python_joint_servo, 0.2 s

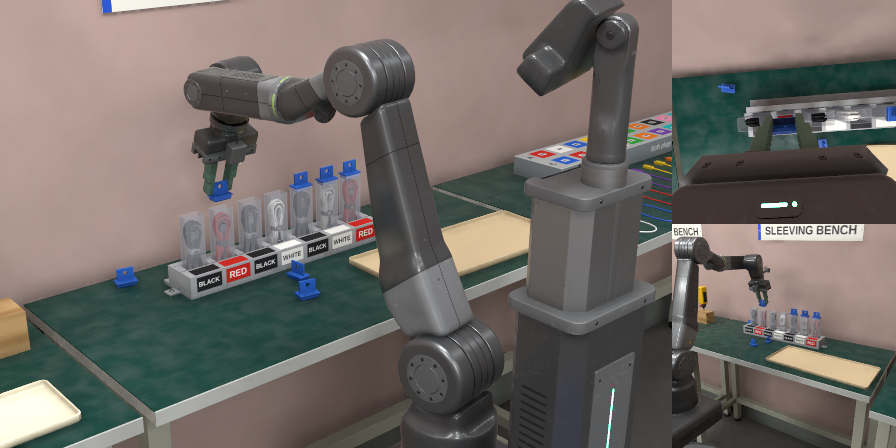R joints -8 28 64 -3 67 8, 659 12 186, 34 0 -94, 1 -100 0, 31. Torso joints 227. Base. Camera -789 907 739, 73 -59 -35, -63 -77 -1
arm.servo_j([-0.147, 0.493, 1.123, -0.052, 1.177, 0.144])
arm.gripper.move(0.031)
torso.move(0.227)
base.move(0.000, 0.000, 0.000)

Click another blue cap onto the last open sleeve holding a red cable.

arm.servo_j([-0.146, 0.498, 1.121, -0.049, 1.173, 0.149])
arm.gripper.move(0.023)
